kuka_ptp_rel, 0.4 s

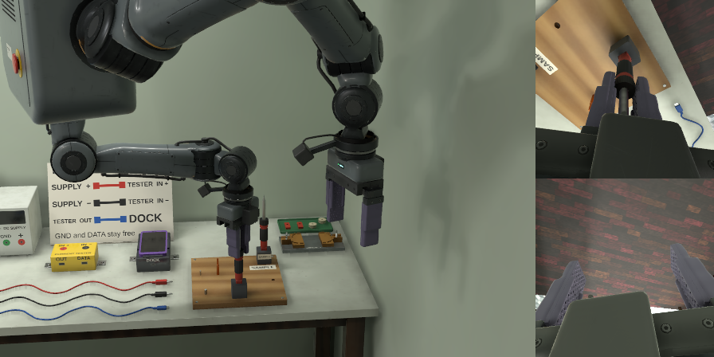R joints -27 121 6 127 -55 8 139, 350 -404 410, 0 0 -100, 0 -100 0, 94. L joints -4 1 -16 94 -30 -91 -18, 375 107 132, 0 0 -100, -90 -44 0, 21. Torso joints 646. Base. Camera -292 -1397 948, 41 84 -36, 90 -44 0

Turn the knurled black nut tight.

L: PTP_REL {A1 2.19, A2 -0.67, A3 3.05, A4 -2.38, A5 -18.85, A6 0.17, A7 -24.60}
L: GRIP(36.5)
